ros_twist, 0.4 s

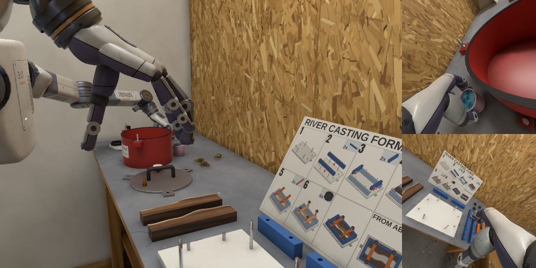R 344 -480 348, 0 0 -100, 100 0 0, 96, tips 15 -12 123, 21 106 124, 4 106 125, -13 107 122, -28 104 102. L 572 600 43, 0 0 -100, -79 62 0, 46, tips 16 -16 124, 24 -77 125, 6 -77 125, -10 -41 58, -21 -40 53. Camera 304 -891 450, 28 93 -24, 95 -30 -2

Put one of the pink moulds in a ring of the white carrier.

right_twist: {linear: {x: 0.000, y: 0.000, z: 0.000}, angular: {x: 0.00, y: 0.00, z: 0.00}}
right_gripper: {position: 0.096}
right_thumb: {thumb_x: 0.000, thumb_y: 0.000, thumb_z: 0.000}
right_index: {index_x: 0.000, index_y: 0.000, index_z: 0.000}
right_middle: {middle_x: 0.000, middle_y: 0.000, middle_z: 0.000}
right_ring: {ring_x: 0.000, ring_y: 0.000, ring_z: 0.000}
right_little: {little_x: 0.000, little_y: 0.000, little_z: 0.000}
left_twist: {linear: {x: -0.115, y: 0.079, z: 0.043}, angular: {x: 0.00, y: 0.00, z: 0.00}}
left_gripper: {position: 0.031}
left_thumb: {thumb_x: 0.000, thumb_y: 0.000, thumb_z: 0.000}
left_index: {index_x: 0.000, index_y: 0.000, index_z: 0.000}
left_middle: {middle_x: 0.000, middle_y: 0.000, middle_z: 0.000}
left_ring: {ring_x: -0.001, ring_y: -0.001, ring_z: -0.002}
left_little: {little_x: -0.001, little_y: -0.002, little_z: -0.003}
